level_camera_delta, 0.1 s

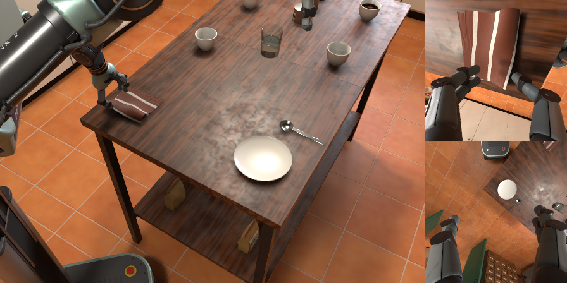R 133 360 637, 0 100 0, -21 0 98, 126, tips 0 -75 146, 12 74 147, -12 74 147. L -326 885 960, 12 97 22, -45 25 -86, 55, tips 0 37 146, 12 -36 147, -12 -35 147. Camera 951, -1 76 65, 100 1 0

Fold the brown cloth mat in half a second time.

R500500500500500500500 L486498496504501498501t500500500i500500500m500500500
